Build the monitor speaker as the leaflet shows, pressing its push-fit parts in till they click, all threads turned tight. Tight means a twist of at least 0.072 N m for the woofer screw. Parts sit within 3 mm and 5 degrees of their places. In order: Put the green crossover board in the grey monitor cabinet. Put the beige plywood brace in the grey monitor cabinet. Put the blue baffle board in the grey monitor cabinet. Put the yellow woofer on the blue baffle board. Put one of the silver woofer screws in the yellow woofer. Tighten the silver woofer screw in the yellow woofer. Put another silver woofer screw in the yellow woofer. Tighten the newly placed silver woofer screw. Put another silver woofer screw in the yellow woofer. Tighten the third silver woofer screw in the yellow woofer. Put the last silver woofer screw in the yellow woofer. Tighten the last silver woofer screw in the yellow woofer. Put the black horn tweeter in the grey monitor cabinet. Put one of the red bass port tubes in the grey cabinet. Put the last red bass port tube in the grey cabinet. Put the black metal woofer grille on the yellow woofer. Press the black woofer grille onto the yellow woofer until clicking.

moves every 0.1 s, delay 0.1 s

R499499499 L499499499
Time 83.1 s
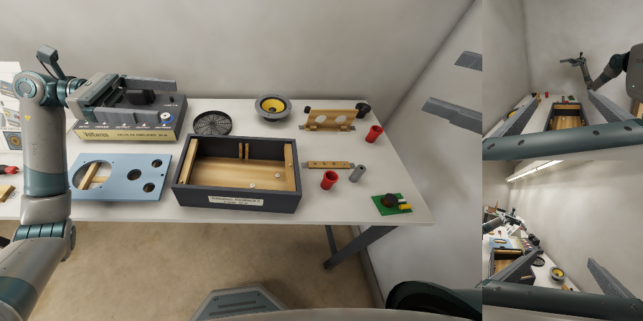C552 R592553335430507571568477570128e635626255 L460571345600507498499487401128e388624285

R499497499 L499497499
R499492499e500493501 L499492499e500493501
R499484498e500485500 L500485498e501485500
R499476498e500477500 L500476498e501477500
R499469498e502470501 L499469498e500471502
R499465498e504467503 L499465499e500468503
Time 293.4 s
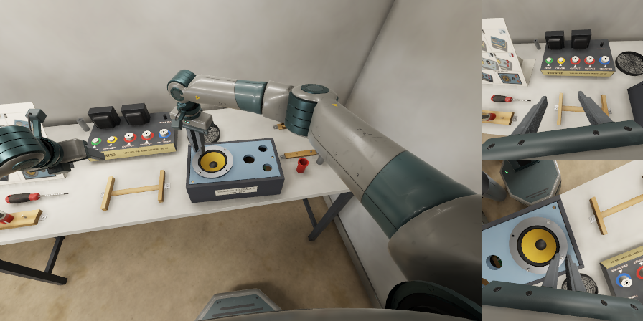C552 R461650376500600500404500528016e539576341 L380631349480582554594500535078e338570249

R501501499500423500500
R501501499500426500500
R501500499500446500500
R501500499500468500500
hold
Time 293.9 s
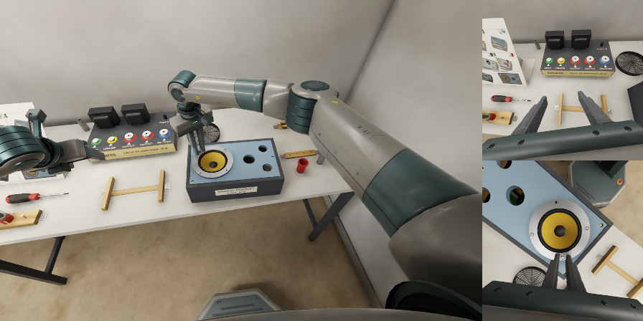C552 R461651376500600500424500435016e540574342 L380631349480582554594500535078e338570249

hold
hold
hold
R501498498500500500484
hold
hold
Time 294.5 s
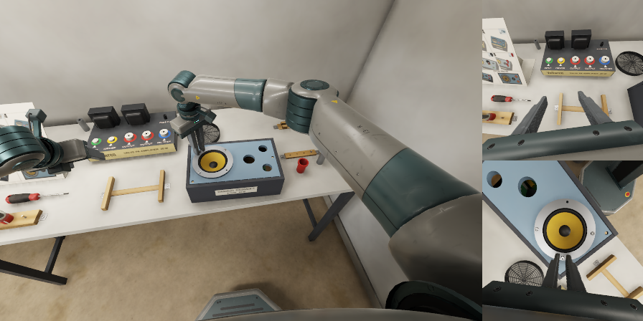C552 R461651376500600500432500426016e539574342 L380631349480582554594500535078e338570249

hold
R501499498500504500500
R501499498500524500500
R501499498500546500500
R501499498500564500500
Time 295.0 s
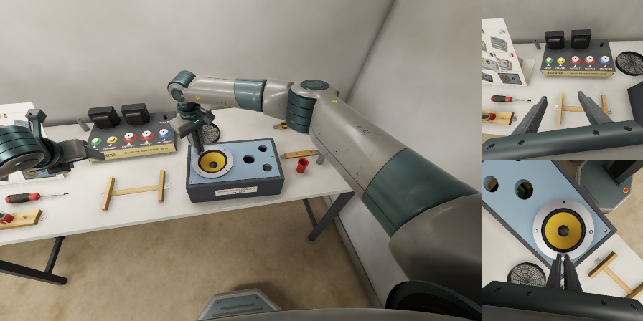C552 R461651376500600500424500435007e539574341 L380631349480582554594500535078e338569249

R501499498500573500500
R501498498500577500500
R500498498500578501500
R500498498500578501500e496511497
R500498498500578501500
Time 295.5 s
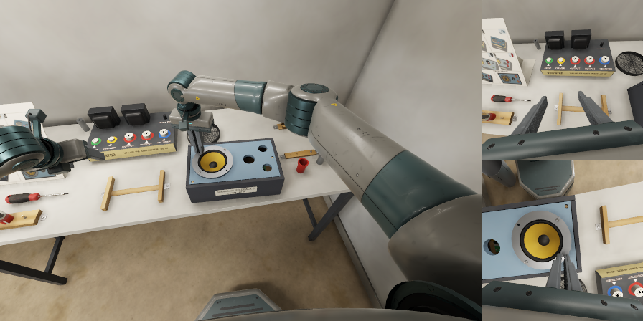C552 R462651376500600500403500526007e539576341 L380631349480582554594500535078e338569249

R500498498500578501500
R499498498500578501500
R499498498500578501500
R499498499500578501500
R499498499500578501500
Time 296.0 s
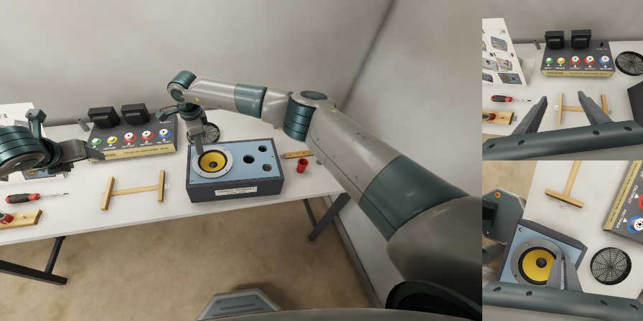C552 R462651376501600500474500597007e539579340 L380631349480582554594500535078e338569249

R499498499501578501500e495512496
R499498499501578501500
R499498500501578501500
R499498500501578501500
R499498500501578501500e494514494
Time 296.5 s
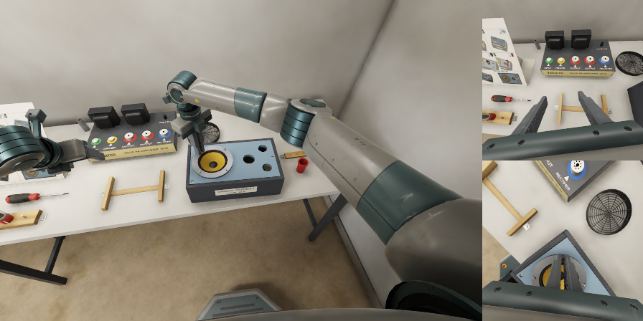C552 R462651376501600500571500571007e538584339 L380631349480582554594500535078e338570249

R499498500501578501500
R499498500501578501500
R500498501501578501500
R500498501501578500500
R500498501501578500500
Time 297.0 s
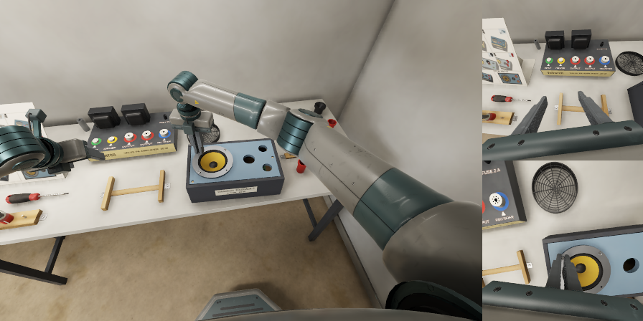C552 R462651376500600500597500474007e537589337 L380631349480582554594500535078e338570249

R500498500501578500500e490515491
R500498500501578501500
R500498500500575501500
R501498500500556501500
R501498500500529500510
